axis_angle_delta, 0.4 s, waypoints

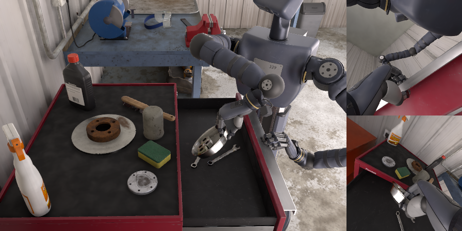R 529 41 235, 3 -3 -100, 45 -89 4, 0, tips 16 40 123, 20 55 125, 4 51 125, -13 53 122, -27 60 109. L 287 100 72, 60 -79 -5, -2 4 -100, 14, tips 16 -33 123, 21 -61 125, 4 -62 124, -13 -62 121, -28 -60 109. Camera 1272 364 877, -66 -48 -58, -59 81 0

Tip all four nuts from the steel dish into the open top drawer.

right position: -0.4 0.2 -4.2; rotation: 0.89 0.45 -0.11 17.8; thumb: -0.2 3.3 -1.8; index: -0.1 -2.3 -1.2; middle: 0.0 -1.0 -0.6; ring: 0.1 -0.5 -0.2; little: 0.1 -0.2 -0.1
left position: -0.1 0.0 -0.1; rotation: 0.52 0.85 -0.08 1.1; gripper: 0.0; thumb: 0.4 -3.6 -1.8; index: -0.1 2.1 -0.9; middle: 0.0 1.0 -0.4; ring: 0.0 0.5 -0.2; little: 0.1 0.3 -0.1
